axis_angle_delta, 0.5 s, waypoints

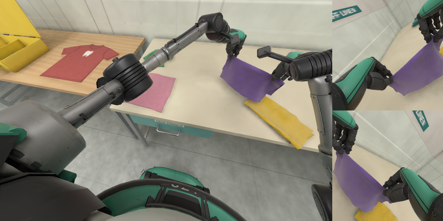R 573 -296 967, 32 -15 -93, 84 -41 36, 0, tips 14 38 124, 22 53 126, 2 54 126, -12 47 122, -28 49 110. L 692 -150 966, 21 -28 -94, -57 75 -35, 0, tips 18 -40 125, 22 -55 127, 2 -52 126, -12 -47 121, -28 -49 110. Base. Head 14 49. Camera 136 19 1266, 53 16 -83, 24 -97 -4

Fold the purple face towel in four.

right position: -5.5 -0.6 -3.1; rotation: -0.28 -0.51 -0.81 7.3; gripper: 0.0; thumb: 0.6 3.6 -1.8; index: -0.3 -2.2 -1.0; middle: 0.2 -1.1 -0.6; ring: 0.0 0.0 0.0; little: 0.1 0.1 0.0
left position: -4.0 -1.8 -3.1; rotation: -0.50 -0.35 -0.79 7.6; thumb: 0.2 -3.7 -1.9; index: -0.4 2.6 -1.1; middle: 0.2 1.0 -0.5; ring: 0.0 0.0 0.0; little: 0.0 0.0 0.0
